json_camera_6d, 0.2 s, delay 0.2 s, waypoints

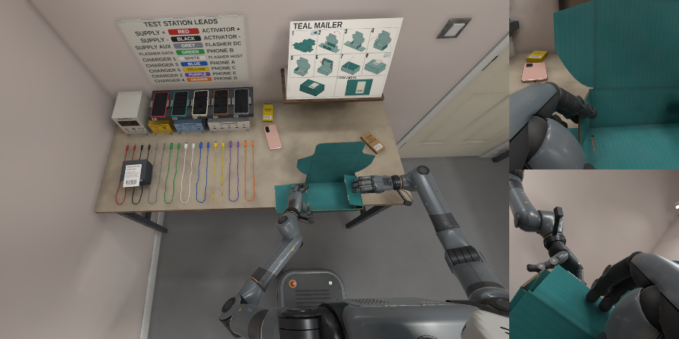R 466 95 1077, -69 29 66, -72 -27 -64, 49, tips 14 14 123, 26 79 125, 6 80 125, -15 79 121. L 242 136 1098, 65 9 75, 20 94 -29, 96, tips 17 37 107, 29 -103 125, 6 -112 124, -19 -113 119. Base. Camera 1940, -3 -41 -91
{"right": {"position": [0.466, 0.095, 1.077], "rotation": [0.007, 0.920, -0.392, -0.724, -0.266, -0.636], "gripper": 0.049, "thumb": [0.014, 0.014, 0.123], "index": [0.026, 0.079, 0.125], "middle": [0.006, 0.080, 0.125], "ring": [-0.015, 0.079, 0.121]}, "left": {"position": [0.242, 0.136, 1.098], "rotation": [0.732, -0.337, -0.592, 0.199, 0.937, -0.286], "gripper": 0.096, "thumb": [0.017, 0.037, 0.107], "index": [0.029, -0.103, 0.125], "middle": [0.006, -0.112, 0.124], "ring": [-0.019, -0.113, 0.119]}, "base": [0.000, 0.000, 0.000]}

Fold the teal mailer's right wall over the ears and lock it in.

{"right": {"position": [0.466, 0.095, 1.078], "rotation": [-0.004, 0.920, -0.392, -0.724, -0.273, -0.633], "gripper": 0.048, "thumb": [0.014, 0.014, 0.123], "index": [0.026, 0.078, 0.125], "middle": [0.006, 0.079, 0.124], "ring": [-0.016, 0.079, 0.121]}, "left": {"position": [0.247, 0.142, 1.097], "rotation": [0.716, -0.399, -0.573, 0.263, 0.914, -0.308], "gripper": 0.096, "thumb": [0.017, 0.036, 0.107], "index": [0.030, -0.121, 0.116], "middle": [0.006, -0.105, 0.124], "ring": [-0.018, -0.113, 0.119]}, "base": [0.000, 0.000, -0.001]}
